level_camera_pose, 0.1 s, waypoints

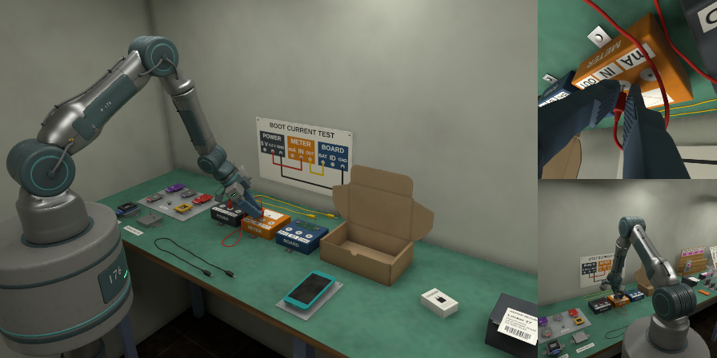R -73 679 1314, 56 83 1, 5 -4 100, 10. Base. Camera 1606, -2 39 92, 100 6 0
R482670579556583501505496600010 B500500500

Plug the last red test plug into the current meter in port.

R482671579555583501505496600000
